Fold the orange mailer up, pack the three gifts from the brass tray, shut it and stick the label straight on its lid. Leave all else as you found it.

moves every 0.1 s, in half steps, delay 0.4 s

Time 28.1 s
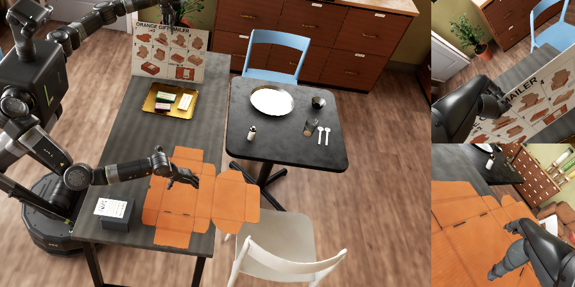C547 R504829488500600500594500533096t515488623i521606624m504606625r487607622l472604602e407787459 L474780718510595472484474405000t516462624i521449626m504450625r487452622l472450608e393744678

hold
R499496497
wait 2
R497516496 Lt499483493i499510496m500503498r501502499
R496532495 L500502496t500494498i500504499m500501499r500501500
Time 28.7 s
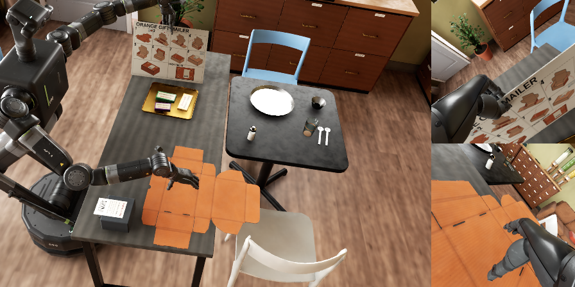C547 R504829487500600500594500533096t515488623i521606624m504606625r487607622l472604602e407787459 L474780718510595472484474405000t516462624i521449626m504450625r487452622l472450608e393744678

R496540495 L499500497t500501500i500499500m500499500r500499500
R499532497 Lt500502500i500499500m500499500r500499500l500498500
R498524499 Lt500502500i500499500m500498500r500498500l500497500
R498516499 L498496499500500500500t500502500i500498500m500498500r500497500l500496500
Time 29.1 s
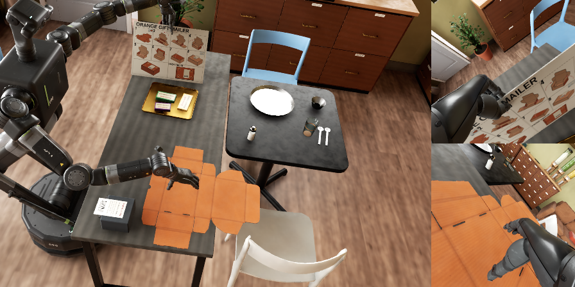C547 R504831487500600500594501533096t515488623i521606624m504606625r487607622l472604602e406788460 L474780718510595472484474405000t516462624i520448626m504450626r488452622l472450608e393744678

R497510496 L498494499t500505500i500490501m500493500r500493500l500494500
R497508496 L498488499t500510500i500487499m500489499r500486500l499490501
R497508498 L498466508t500514500i500485499m500484500r500482500l499486501
R497510498 L498438520t499517500i500484499m500483500r500480500l500482501
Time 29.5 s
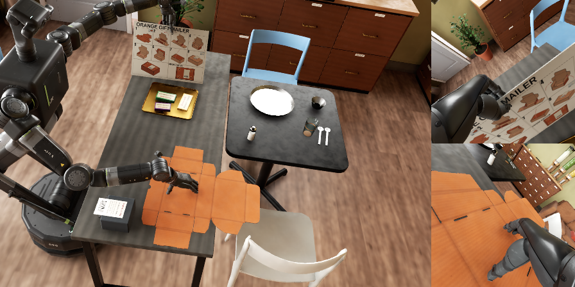C547 R504838487500600500594501533096t515488623i521606624m504606625r487607622l472604602e406790461 L474780718509596472484474405002t516464624i521446626m504448626r487450622l473448608e393744678

L500412521m500487500r500487499l500486501
R497510496 L500402512t500506500m500491500r500492499l501489500
Rm500501501 L501416503t500501500
L498440499t500499500r500498500
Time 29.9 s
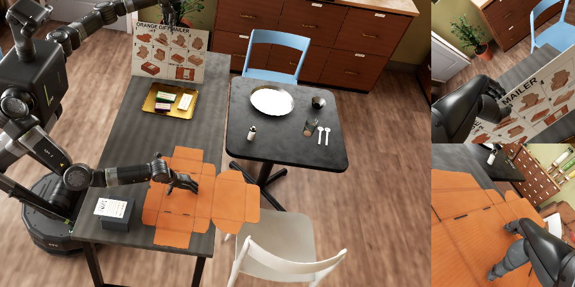C547 R504838487501600500594499533096t515488623i521606624m504606625r487607622l472604602e405790461 L474778719510596472484474405022t516473624i521435626m504437625r487437622l472438609e394743677

L498468499
Rm499502501
Ll500499500
R497510498
